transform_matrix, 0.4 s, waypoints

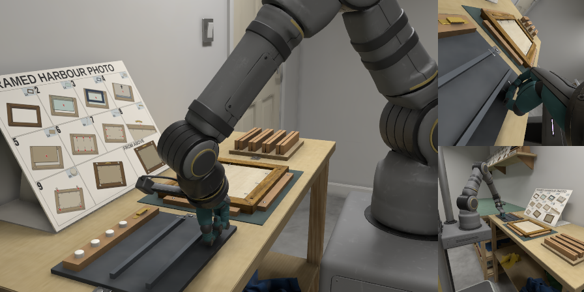R 354 145 7, 0 0 -100, -1 -100 0, 0, tips 15 34 90, 16 45 91, 6 36 55. Base. Camera 88 725 352, 39 -88 -27, -91 -40 0
matrix: 1.000 -0.005 0.002 0.354 -0.005 -1.000 0.003 0.145 0.002 -0.003 -1.000 0.007; gripper: 0.000; thumb: 0.015 0.034 0.090; index: 0.016 0.045 0.091; middle: 0.006 0.036 0.055
base: 0.000 0.000 0.000

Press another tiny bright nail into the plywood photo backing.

matrix: 0.998 -0.060 0.003 0.355 -0.060 -0.998 0.003 0.129 0.003 -0.003 -1.000 0.035; thumb: 0.016 0.037 0.088; index: 0.017 0.043 0.090; middle: 0.006 0.037 0.054
